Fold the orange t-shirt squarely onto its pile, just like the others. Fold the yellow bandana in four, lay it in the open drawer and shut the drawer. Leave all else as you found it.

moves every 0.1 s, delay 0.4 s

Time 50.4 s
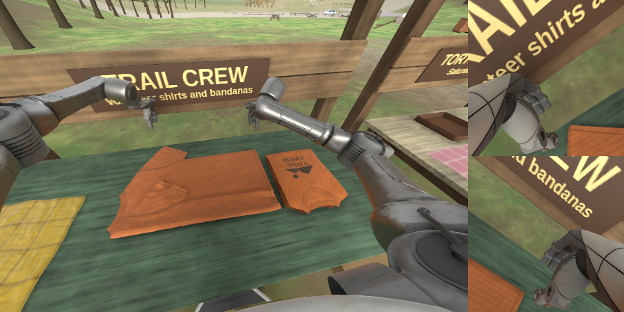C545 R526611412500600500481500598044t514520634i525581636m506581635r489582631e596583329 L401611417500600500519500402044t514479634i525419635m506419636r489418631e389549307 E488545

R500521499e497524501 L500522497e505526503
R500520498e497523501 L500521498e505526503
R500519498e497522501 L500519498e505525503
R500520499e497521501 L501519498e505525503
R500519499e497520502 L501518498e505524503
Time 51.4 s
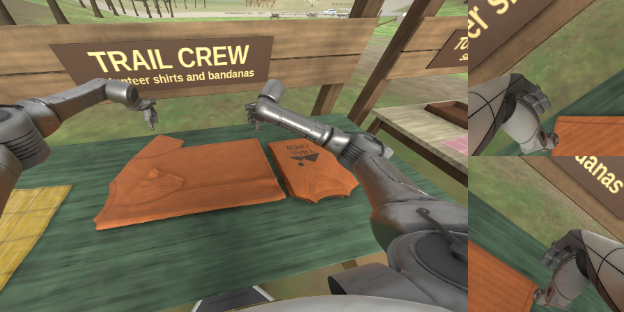C545 R526613412500600500481500598044t514520634i525581636m506581635r489582631e596583329 L401612417500600499519499402044t514479634i525419635m506419636r489418631e389549307 E488545

hold
hold
hold
E503501
E518504
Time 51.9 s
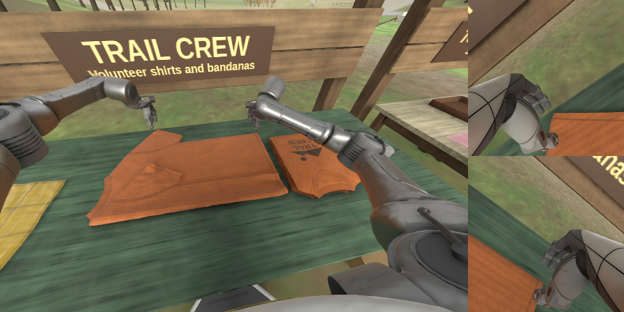C545 R526610412500600500481500598044t514520634i525581636m506581635r489582631e596582329 L401610417500600500519500402044t514479634i525419635m506419636r489418631e389548307 E488545

E538509
E551513
E544511
hold
hold
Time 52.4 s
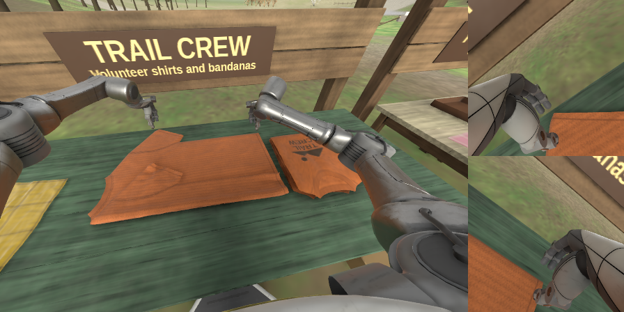C546 R532610411500600500484500599044t514520634i525581636m506581635r489582631e599581326 L408610420500600500516500401044t514479634i525419635m506419636r489418631e392548311 E490545

hold
hold
hold
hold
R500501499 L500501499
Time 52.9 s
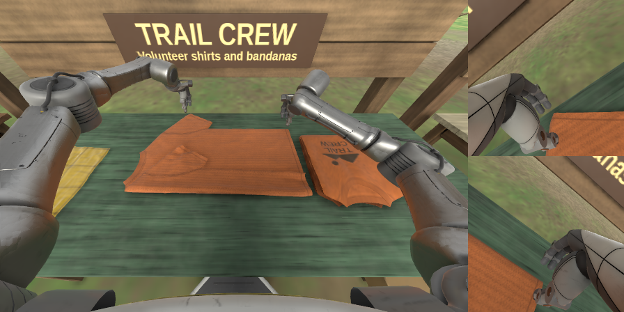C548 R563610403500600500502500600044t514520634i525581636m506581635r489582631e614581308 L442610433500600500498500400044t514479634i525419635m506419636r489418631e408547329 E500548

R500503499 L501503499
R501506498 L501506500
R501508498 L502509500
R502511498 L502511500
R501512499 L501512501
R501513498 L501512501
R501513498 L502512500
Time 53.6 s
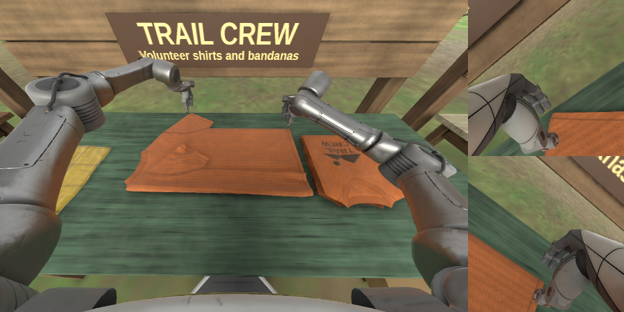C548 R564612403500600500502500600044t514520634i525581636m506581635r489582631e615582307 L443612434500600499498499400044t514479634i525419635m506419636r489418631e409549329 E500548

R501513498 L501512500
R500512499 L501513499
R500513499 L501513499501500500500
R500513499 L500512498
R500511499 L499511498
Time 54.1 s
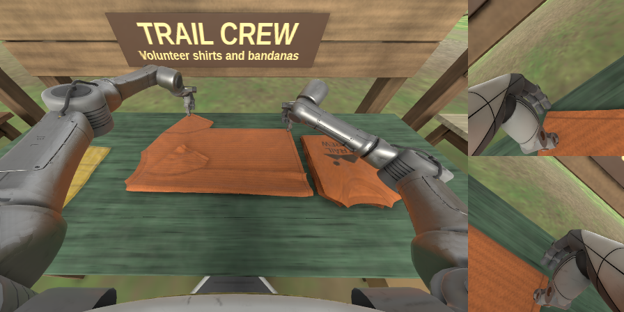C548 R564619402500600500502500600044t514520634i525581636m506581635r489582631e615586305 L444618435500600499498499400044t514479634i525419635m506419636r489418631e412553330 E500548

R500509499 L499509498
R500507499 L500507498
R500505499 L500504498
L500504498
hold
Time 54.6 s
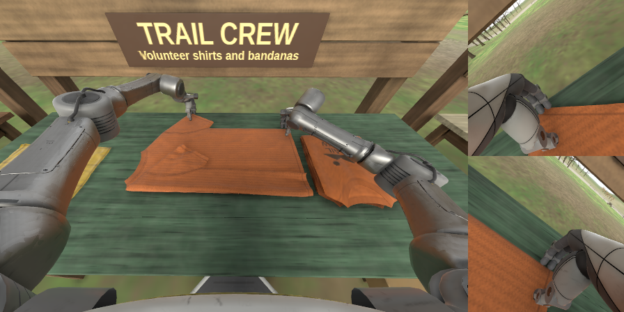C548 R564625403500600500502500600044t514520634i525581636m506581635r489582631e614588304 L444625436500600500498500400044t514479634i525419635m506419636r489418631e413556330 E500548

Lm500499500
hold
Rt500502500i500497500m500499500r500498500 L500503497t500498500i500501500m500501500r500502500
R500503498t501505500i500494500m500495500r500495500 L500503496t501495500i500504500m500504500r500505500
R500502496r500495500 L500503495r500505500
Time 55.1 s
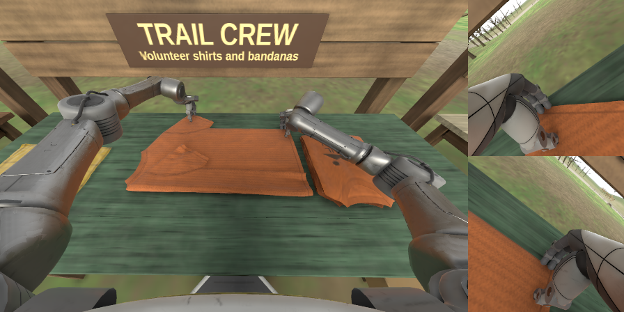C548 R564627403500600500502500600044t514521634i525581636m506581635r489582631e614590304 L444626436500600501498501400044t514480634i525419635m507420635r489418631e414558331 E500548

R500502496i500494500m500495500r500495500 L500503495t501495500i500504500m500504500r500505500
R500503496t501504500i500494500m500495500r500495500 L500503495t501496500i500504500m500504500r500505500
R500502496t501504500i500494500m500495500r500495500 L500503495t501496500i500504500m500504500r500505500
R499502495t501504500i500493499m500495500r500495500 L500503495t501496500i500504500m500504500r500505500
R499502496t501504500i500493499m500495500r500495500 L500503495t501496500i500504500m500504500r500505500
R500502496t501504500i500494500m500495500r500495500 L500503494t501496500i500504500m500504500r500505500
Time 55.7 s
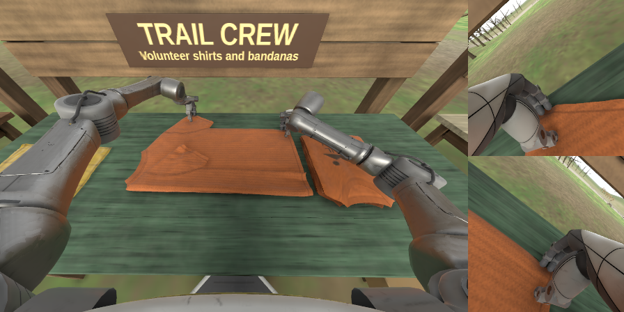C548 R564626402500600500502500600035t514524634i525575636m506576635r489576631e614590304 L444626435500600501498501400037t514476634i525422635m507423635r489424631e413557331 E500548

R500502496i500496500m500495500r500495500 L500503494t501496500i500504500m500504500r500505500
R500502496t501503500i500495500m500495500r500495500 L500503495t501497500i500504500m500504500r500505500
R499502496t500503500i500495500m500495500r500495500 L500503495t500497500i500504500m500504500r500505500
R499502496t500503501i500495500m500495500r500495500 L500503495t500497500i500504500m500504500r500506500
R499502495t500503501i500495500m500495500r500495500 L500503494t500497500i500504500m500504500r500506500
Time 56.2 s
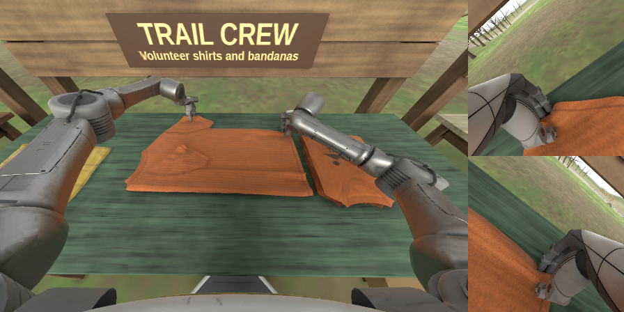C548 R564627400500600500502500600019t515531634i525565635m506567635r489567631e615590303 L444626433500600501498501400024t515469634i525428635m507430635r489433631e410556330 E500548

Rt501504501i500494500m500495500r500495500 Lt500497500i500503500m500504500r500506500
R500502497t501505500i499494499m500495500r500494500 L500503496t500497500i500503500m500504500r500506500
Rt501505500i499493498m500495500r500494500 Lt500497500i500503500m500504500r500506500
Rt501506500m500494500r500495500 Lt500497500i500503500m500504500
Rt500502499i499496499m500496499 Lt501497500i500503500m500504500
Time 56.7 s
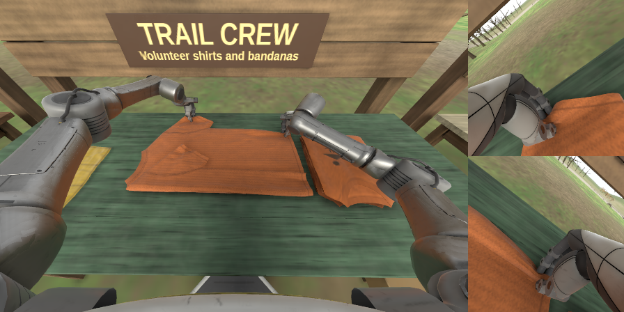C548 R564626399500600500502500600008t516536634i525559636m506560635r489560632e616590302 L444626432500600501498501400014t516464634i525433635m507435635r489441632e408555329 E500548

Rt502518494i497489496m500494497 Lt501496500i500503500m500505500
Rt504533486i495481492m499490494 Lt501496500i500503500m500505500
Rt506543479i493476488m499487493 Lt501495500i500503501m500505500
Rt506542479i494476488 L500503498t501494500i500503501m500506500
Rt506542479 Lt500498499i500504500m500501499
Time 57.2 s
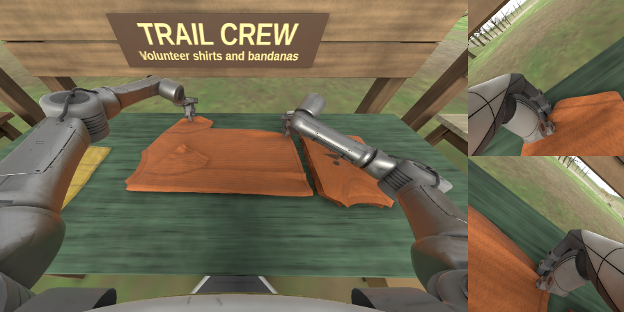C548 R564626399500600500502500600002t516538635i526556636m507555636r489552632e616590302 L444626432500600501498501400005t517461634i525439635m507442635r489448632e408555329 E500548

Rt506542479m496486493 Li500506499
Rt506542479i493476488 Li500506499
Rt506542479
Rt506542478 Lt502485495i498506497m499504498
Rt506542478m496485492 Lt504470488i496513493m499509496
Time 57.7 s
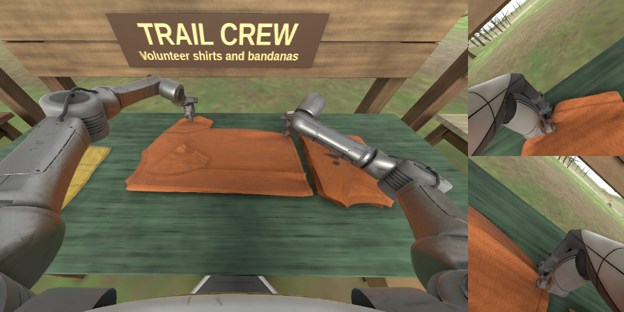C548 R564626399500600500502500600000t517540635i525554636m510556636r489552632e616590302 L444626432500600501498501400001t517461635i525443636m507444636r489448632e408555329 E500548

Rt506542478 Lt506458479i495520489m499512494
Rt506542478 Lt505460480
Rt505540479 Lt505461480
Rt505540479 Lt505461480
Rt505540479 Lt505461480m499512494
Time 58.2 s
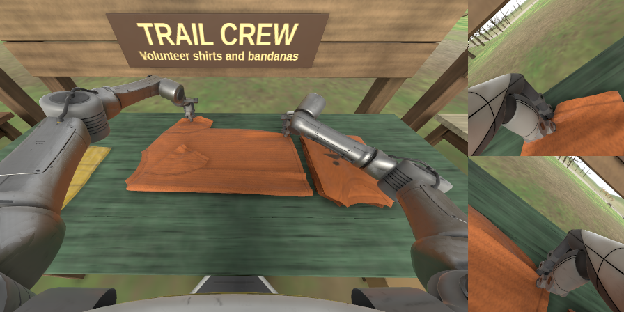C548 R564626399500600500502500600000t517541635i526554636m506554636r489552632e616590302 L444626432500600500498500400000t517460634i523444636m506445635r489448632e408555329 E500548

Rt505540479 Lt505461480i495522489
Rt505540479 Lt505460480
Rt505540479 Lt505460479
Rt505540479 Lt505460479
R500501499t505540479 L500500498t505460479
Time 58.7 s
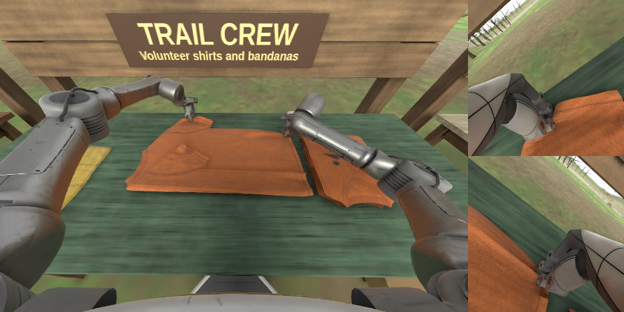C548 R564626399500600500502500600000t517541635i526554636m503553635r489551632e616590302 L444626432500600501498501400000t517459634i525444636m508445635r489448632e408555329 E500548

R500500499t505540479 L500497498t505460479
R500497499501500500500t505540479 L500492498t505460479i494523489
R500495498t505540479 L500486497t505460479
R500492497502500500500t505540479 L500481495501500500500t505460479
R500491497t505540479 L501479494t505460479m497513494
R500491497501500500500t505540479 L500478493501500500500t505460479
R500492496501500500500t505540479 L500479492501500500500t505459479
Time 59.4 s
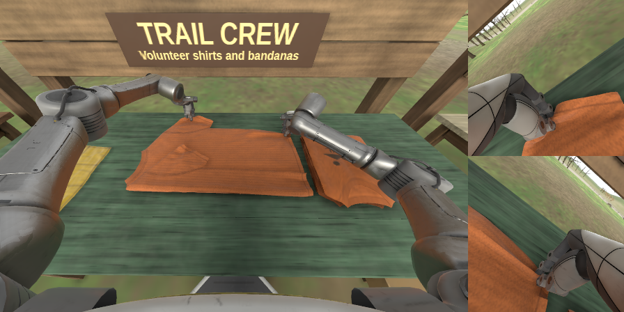C548 R564626398500600501502499600000t517542635i526554636m503553635r489551632e616590301 L444624431500600500498500400000t517459634i526445636m509445635r489448632e407553328 E500548

R500492496502500500500t505540479 L500480490501500500500t506459479m496513493
R500493495t505540479 L500480488501500500500t506459479
R499493495502500500500t505540479 L499482487t506459479
R499493495t505540479e503495500 L500482487501500500500t506459479
R500493495501500500500t505540479e503496499 L500484486t506459479i493523489
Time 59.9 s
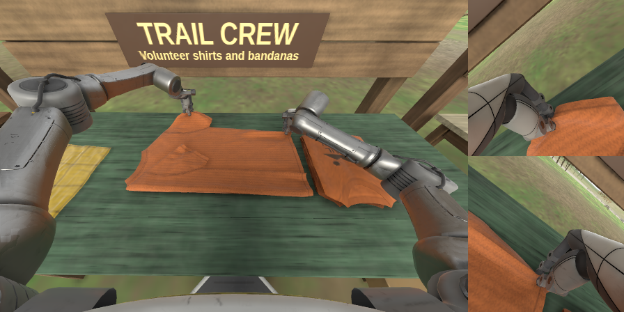C548 R564622397500600503502497600000t517542635i526554636m503553635r489551632e618589300 L444613428500600502498502400000t517459635i526445636m510445636r489448632e401545326 E500548

R500493494501500500500t505540479 L500484484t506459479
R500494493501500500500t505540479 L500485483500500500500t506459479m496514493
R500494493502500500500t505540479 L500485483501500500500t506458478
R500494493t505540479 L500487483t506458478
R500495493501500500500t505540479 L500487482t506458478
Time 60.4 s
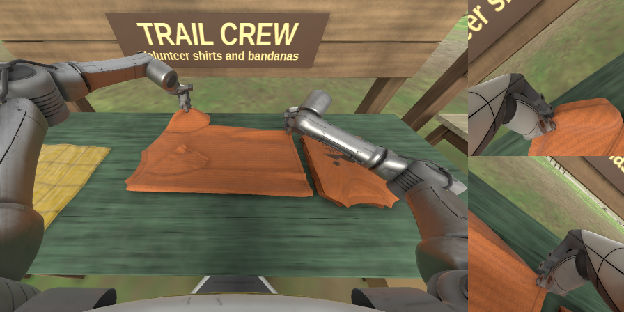C548 R564619395500600506502494600000t517542635i526554636m503553635r489551632e620588299 L444606422500600504498504400000t517459635i526445636m509445636r489448632e396539323 E500548

R500495493501500500500t505540479 L500488481500500500500t506458478
R500496492501500500500t505540479 L500489481501500500500t506458478
R500496492501500500500t505540479 L499490480t506458478
R500496492502500500500t505540479 L500491479t506458478
R500496492t505540479 L500492479500501500500t506458478
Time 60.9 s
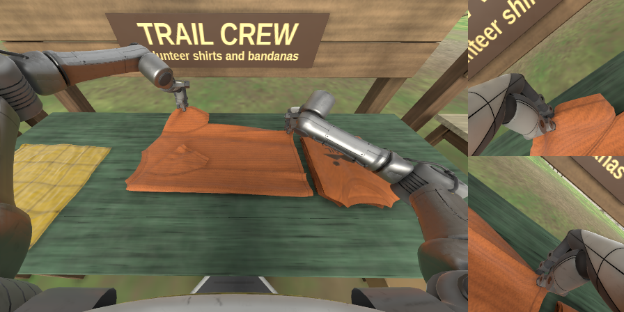C548 R564616392500600508502492600000t517542635i526554636m503553635r489551632e622588297 L444599413500600506498506400000t517459635i526445636m509445636r489448632e389532318 E500548

R500497492501500500500t505540479 L500493479t506458478
R500497492501500500500t505540479 L500494479501500500500t506458478
R500498492501500500500t505540479 L500495479t506458478
R500498492501500500500t505540479 L500495479t506458478e493494492
R500498492502500500500t505540479 L500496479500500500500t506458478e493492491
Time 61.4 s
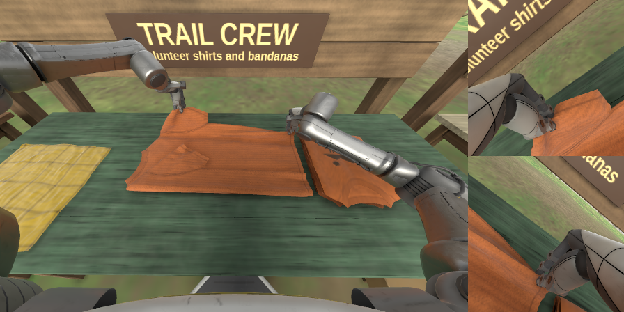C548 R564615388500599511502489599000t517542635i526554636m503553635r489551632e623589295 L443595404500600507498507400000t517459635i526445636m509445636r489448632e384528313 E500548

R500497491t505540479 L500498478t506458478
R500498491501500500500t505540479 L500499478501500500500t506458478
R500499492501500500500t505540479 L500499478t506458478
R500499492501500500500t505540479 L500500478t506458478
R500499492501500500500t505540479 L500501479500500500500t506458478
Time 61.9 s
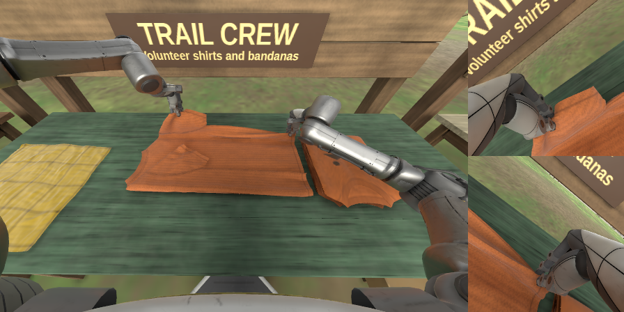C548 R564614384500599513502487599000t517542635i526554636m503553635r489551632e626590292 L443593392500600509498509400000t517459635i526445636m509445636r489448632e378523307 E500548

R500500491501500500500t505540479 L500501479t506458478
R500500491502500500500t505540479 L500503478501500500500t506458478
R500500492t505540479 L500504479t506458478
R500500492501500500500t505540479 L500505479t506458478
R500501492501500500500t505540479 L500505480500500500500t506458478
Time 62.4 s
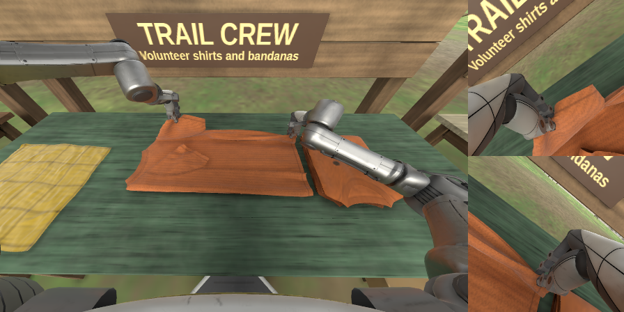C548 R564614381500599515502485599000t517542635i526554636m503553635r489551632e627591289 L443593381500599510498510401000t517459635i526445636m509445636r489448632e373522302 E500548

R500502492502500500500t505540479 L500507480501500500500t506458478
R500502492t505540479 L500508480t506458478
R500502493501500500500t505540479 L500509480t506458478
R500502493501500500500t505540479 L500510481500500500500t506458478
R500503493502500500500t505540479e503501495 L500512482t506458478
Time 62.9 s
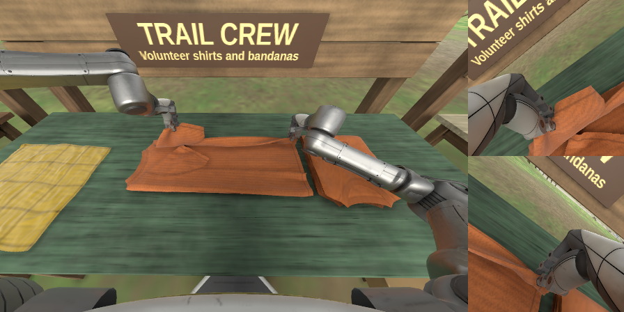C548 R564614377500598518502482598000t517542635i526554636m503553635r489551632e629592287 L443596372500599512498512401000t517459635i526445636m509445636r489448632e370522299 E500548

R500503493t505540479 L500513483501500500500t506458478
R500503494502500500500t505540479 L500514484t506458478
R500504494t505540479 L500514485501500500500t506458478
R500505494502500500500t505540479 L500515487t506458478
R500505495t505540479 L500517488501500500500t506458478e500507503
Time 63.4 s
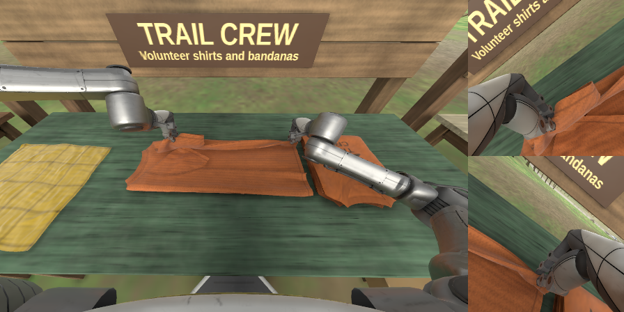C548 R564616374500598521502479598000t517542635i526554636m503553635r489551632e630593283 L442602362500599514498514401000t517459635i526445636m509445636r489448632e367524296 E500548

R500505496502500500500t505540479 L500518490t506458478
R500505496t505540479 L500518491501500500500t506458478
R500505497502500500500t505540479 L500517493501500500500t506458478
R500504498t505540479 L500515495t506458478
R500503498501500500500t505540479 L500511497501500501500t506458478
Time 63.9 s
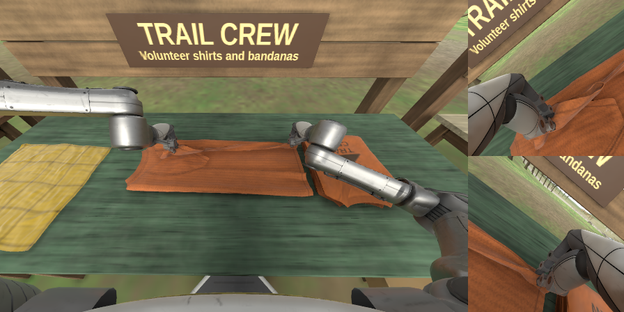C548 R564619372500597524502476597000t517542635i526554636m503553635r489551632e631596280 L442611356500599515498515401000t517459635i526445636m509445636r489448632e366528297 E500548

R500502498t505540479 L500508498t506458478
Rt505540479 L500504499501500500500t506458478
Rt505540479 Lt506458478
Rt505540479 Lt506458478
Rt505540479 Lt506458478
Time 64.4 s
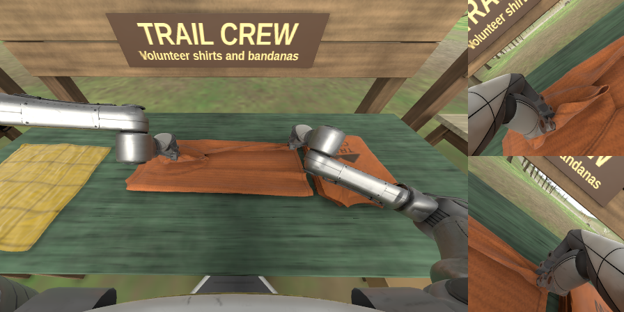C548 R564621371500597525502475597000t517542635i526554636m503553635r489551632e631598278 L442618354500599517498517401000t517459635i526445636m509445636r489448632e367533298 E500548

Rt505540479 Lt506458478
Rt505540479 Lt506458478
R500499500t505540479 Lt506458478
Rt505540479 L500500500t506458478
Rt505540479 Lt506458478
Rt505540479 Lt506458478
Rt505540479 Lt506458478
Rt505540479 Lt506458478
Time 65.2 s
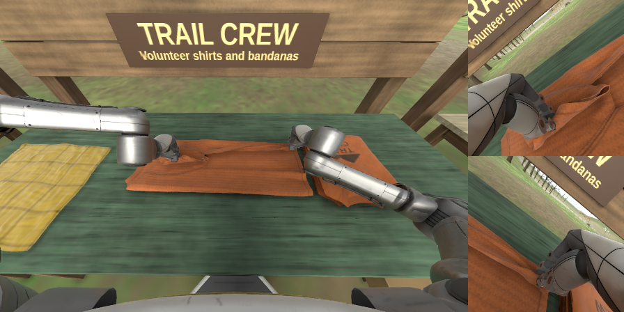C548 R564621371500597525502475597000t517542635i526554636m503553635r489551632e631598279 L442619355500599517498517402000t517459635i526445636m509445636r489448632e366533298 E500548

Rt505540479 L500499498499500500500t506458478
R500499500498500500500t505540479 L500500495498500500500t506458478
R500499500496500500500t505540479 L500501492496500500500t506458478
R500499500495500500500t505540479 L500502490495500500500t506458478
R500499500496500500500t505540479 L500501492496500500500t506458478
Rt505540479 Lt506458478
Rt505540479 Lt506458478
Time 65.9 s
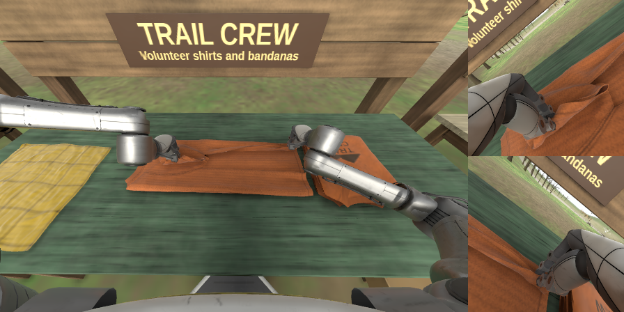C548 R564621372500597523502477597000t517542635i526554636m503553635r489551632e630597280 L442619353500599514498514401000t517459635i526445636m509445636r489448632e366533298 E500548

Rt505540479 Lt506458478
Rt505540479 Lt506458478
Rt505539479 Lt506459479
R500498499498500500500t502524489i497490496m503499498r500505500 L501499499498500500500t503474488i497510495m497503496r500490501
R500497499495500500500t497493499i501517502m503519501r500525503 L501498500496500500500t498505498i500484501m498481501r500475502
R500497500494500500500t495469500i500535500m502534500r500541501 L501497500495500500500t495529500i501464501m500469500r500467500
R500497501494500500500t494465500i498534498m501530500r500531499 L502497500495500500500t494536500i501467499m499468499r500476499
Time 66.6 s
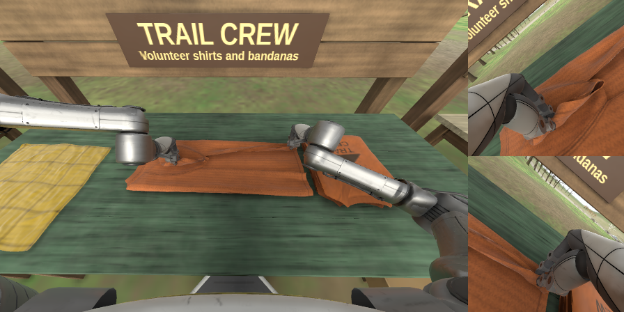C548 R564621372500598519502481598000t517542635i526554636m503553635r489551632e630596281 L442620351500599511498511401000t517459635i526445636m509445636r489448632e366533298 E500548

R500497501494500500500r500514497 L502497500495500500500t496527500i498478498m499481499r500489498
R500496500494500500500t499491499i499508499m500509499r500504498 L502497500495500500500t499509499i498493498r500491499
R500496500494500500500t500499500i500502500 L501498500495500500500i499499500
R500497500494500500500m500502500r500502500 L501498500496500500500t500499500
R501497501494500500500 L501498500496500500500
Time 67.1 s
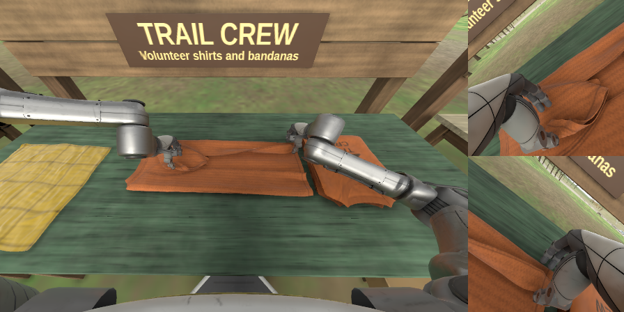C548 R564621372500599510502490599057t513514634i526588636m506586636r489589632e630593284 L443619351500600503498503400058t513486635i527412636m507412635r489415632e367531299 E500548

R500497500494500500500 L501498500495500500500
R500496500494500500500 L502497500495500500500e504495504
R500497500494500500500 L502497500495500500500e505495505
R500497501494500500500 L502497499495500500500
R500497500494500500500 L501498500496500500500
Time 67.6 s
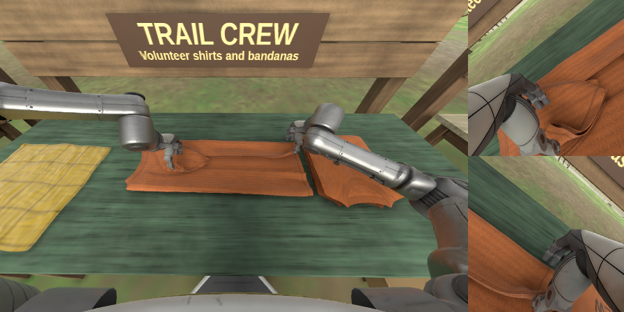C548 R564620372500600499502501600065t512510634i525592635m507591635r489592631e629590288 L443618351500600495498495400065t512490634i525409636m507408636r489408631e368530300 E500548

R500497500494500500500 L501498500496501500500
R500497500494500500500 L501498500495500500500
R500497500494500500500 L501498500495500500500
R500497500494500500500 L501498500496500500500
L501498499497500499500
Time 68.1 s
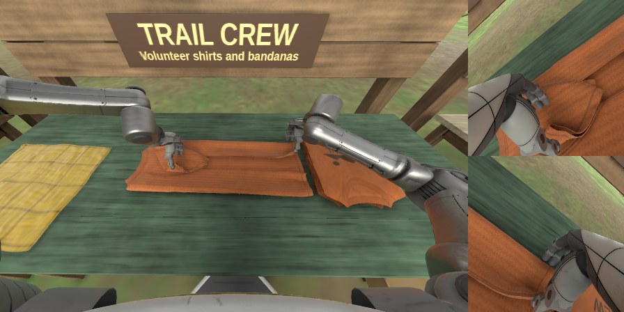C548 R564619372499599488502512599065t512510634i525592635m507591635r489592631e627587292 L444618351499599486498486401065t512490634i525409636m507408636r489408631e370528301 E500548

hold
L500499499500500500500
hold
hold
hold
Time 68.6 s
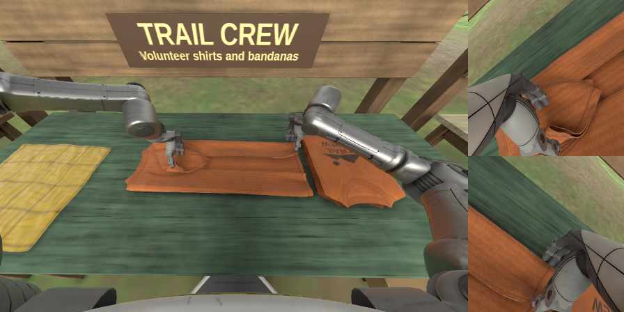C548 R564618372499598479502521598065t512510634i525592635m507591635r489592631e625584296 L445617351500598479498479402065t512490634i525409636m507408636r489408631e371528302 E500548

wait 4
R500500498 L499500497
R501501496 L499501494
R501501493 L498502491
R501502492 L498503489
R501503490 L498503487
R502503490 L498503486
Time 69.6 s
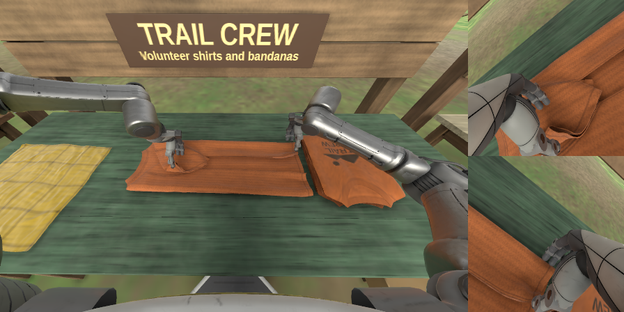C548 R564618371499598479502521598065t512510634i525592635m507591635r489592631e626585295 L445617351499598479498479402065t512490634i525409636m507408636r489408631e371528302 E500548

R502502489 L498502485
R501502489 L498501484
R500501489 L498500484
R500500490 L499500484
R501501490 L499501484
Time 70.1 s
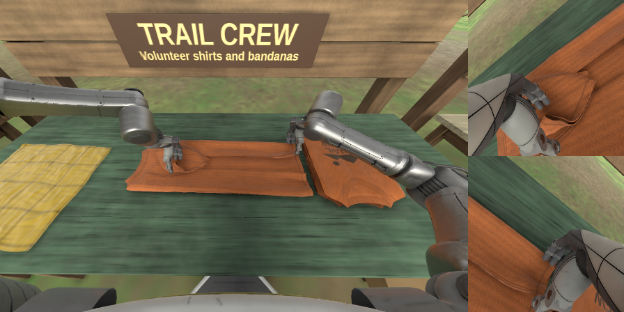C548 R564620368499598480502520598065t512510634i525592635m507591635r489592631e627586293 L444619346500598479498479402065t512490634i525409636m507408636r489408631e369529300 E500548

R502501490 L498501484
R501500490 L498500484
R501499489 L499499484
R500500488 L499500485
R500500488 L500500485e499497498
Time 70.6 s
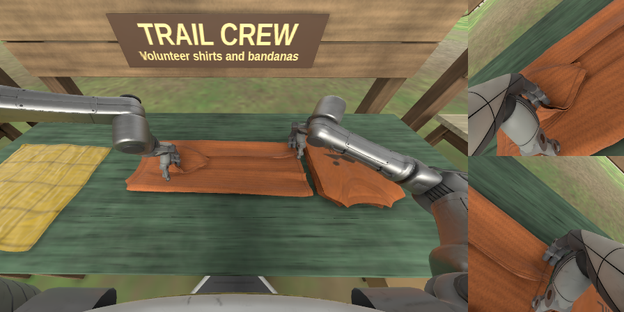C548 R565621362499598479502521598065t512510634i525592635m507591635r489592631e630587289 L443620337500598479498479402065t512490634i525409636m507408636r489408631e366529297 E500548

R500500487e504498496 L500499485
R501500486e505497495 L500499484
R500500483 L500499483
R500500482 L500499484
R500500483 L500499485
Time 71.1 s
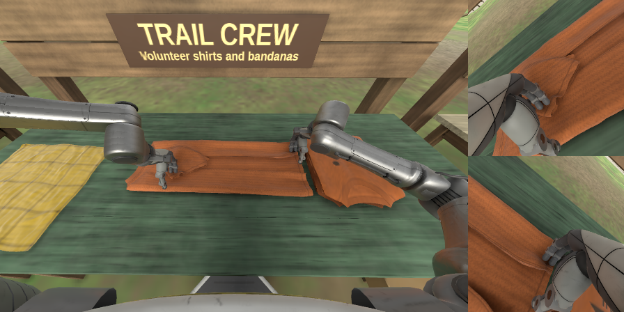C548 R565621357499598480502520598065t512510634i525592635m507591635r489592631e632586286 L442620329500598479498479402065t512490634i525409636m507408636r489408631e365528294 E500548

R500499485 L500499487
R499499488 L500498490
R499498492 L500497493
R499495494 L500495495
R499492495 L500493496
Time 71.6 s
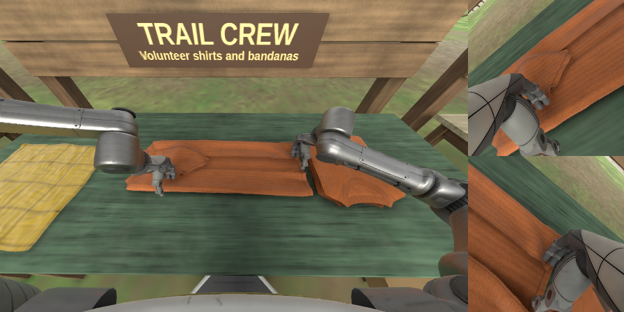C548 R565621349499598480502520598065t512510634i525592635m507591635r489592631e635586281 L442619322500598479498479402065t512490634i525409636m507408636r489408631e363527292 E500548

R498488496 L500490496
R498485496 L500488496
R497482497 L500485496
R497481497 L500484497
R497481498 L500484498
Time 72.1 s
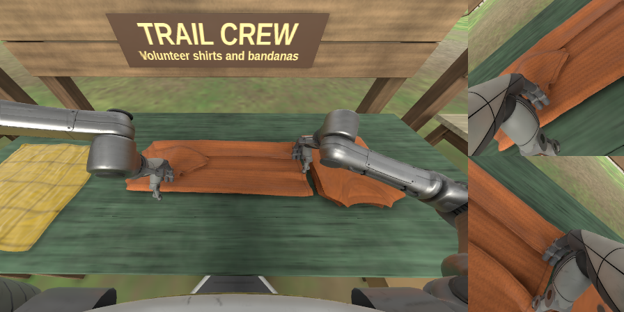C548 R564619345499598479502521598065t512510634i525592635m507591635r489592631e636585281 L442617319500598479498479402065t512490634i525409636m507408636r489408631e362526291 E500548

R497483498 L500486498
R497486499 L500489498
R498490499 L500492499
R499495499 L500495500
hold
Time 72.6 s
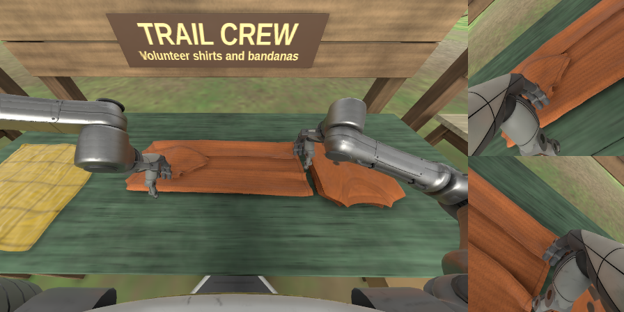C548 R563610344499598479502521598065t512510634i525592635m507591635r489592631e636580284 L442610318499598479498479402065t512490634i525409636m507408636r489408631e361522287 E500548

R500499499 L500499499
hold
B500501500
B500510500
B500525499
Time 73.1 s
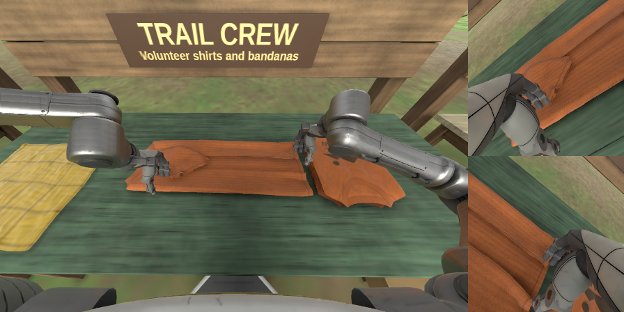C548 R562607344499598479502521598065t512510634i525592635m507591635r489592631e636579286 L441607318499598479498479402065t512490634i525409636m507408636r489408631e361521286 E500548

B500540498
B501548498
B501546498
B500534498
B500516499
hold
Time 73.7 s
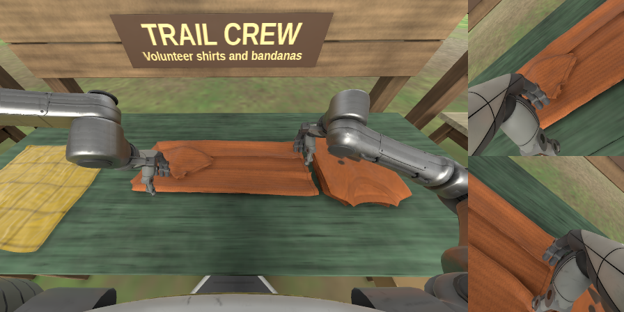C548 R561607344499598479502521598065t512510634i525592635m507591635r489592631e633579286 L440607318499598479498479402065t512490634i525409636m507408636r489408631e359521286 E500548

hold
hold
hold
hold
hold
